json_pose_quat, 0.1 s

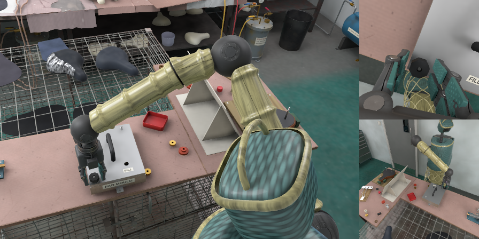R 615 198 956, 0 0 -100, -7 -100 0, 46. Base. Camera -99 324 1906, 61 -39 -69, -48 -87 7
{"arm": {"position": [0.615, 0.198, 0.956], "rotation": [0.002, -0.999, 0.037, -0.001], "gripper": 0.046}, "base": [0.000, 0.000, 0.000]}

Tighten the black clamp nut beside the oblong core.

{"arm": {"position": [0.616, 0.198, 0.956], "rotation": [0.003, -0.979, -0.202, 0.000]}}
